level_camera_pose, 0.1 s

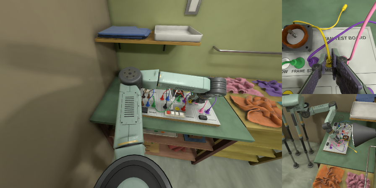R 342 458 440, 11 84 54, 98 0 -19, 12. Base. Camera 514, 0 69 73, 100 0 0
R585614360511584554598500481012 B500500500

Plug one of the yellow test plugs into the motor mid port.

R585619360510584553598500481003
